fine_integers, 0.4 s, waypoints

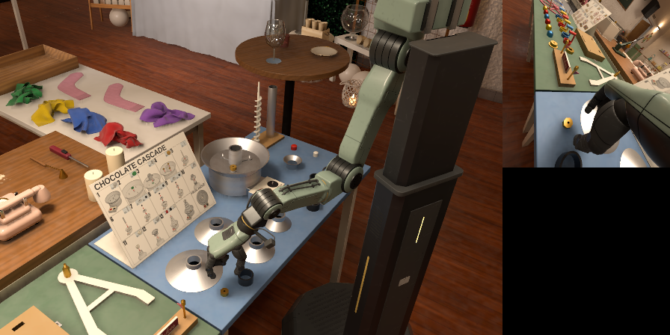R -11 592 76, 2 -2 -100, 27 96 -1, 34, tips 19 20 148, 20 93 150, 8 53 90, -13 48 80. Base. Camera -892 995 1113, 73 -40 -56, -46 -89 3
-1077,59194,7627,4230,30953,-219,3379,1903,1967,14838,1997,9259,15010,814,5253,8955,-1331,4844,7960,0,0,0

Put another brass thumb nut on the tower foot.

-2780,60263,6762,3840,31131,12,3400,1855,2001,14893,2002,9242,15009,816,5244,8909,-1329,4843,7969,-1,0,0
